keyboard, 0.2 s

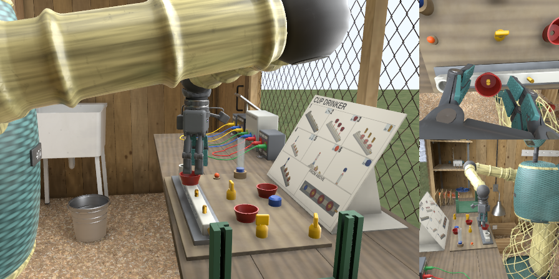R -32 274 946, -1 100 0, -14 0 -99, 68. Base. Camera 374, 0 21 98, 100 -1 0

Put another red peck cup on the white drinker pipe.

> d39 r3 w3 e7 z2
